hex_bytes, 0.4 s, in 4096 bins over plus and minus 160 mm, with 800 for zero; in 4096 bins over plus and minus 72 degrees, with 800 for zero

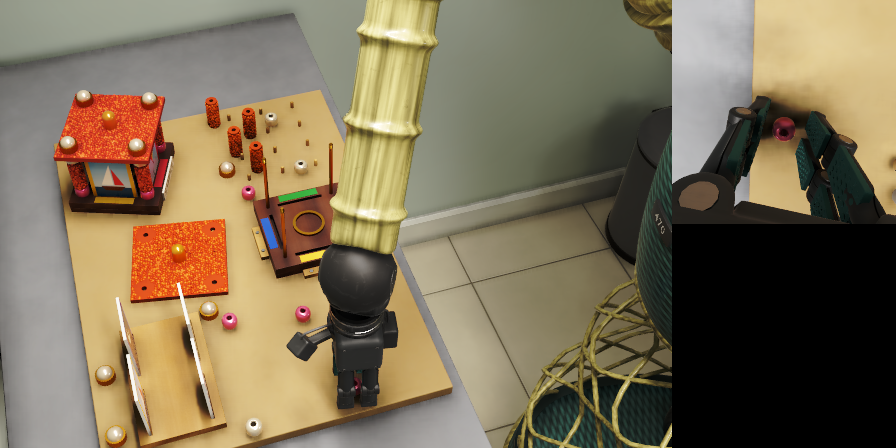R 26 1033 612, 0 100 1, -11 -1 99, 38. Camera 1077, 0 76 65, 100 0 0

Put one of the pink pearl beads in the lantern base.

8008017F8800800800E17
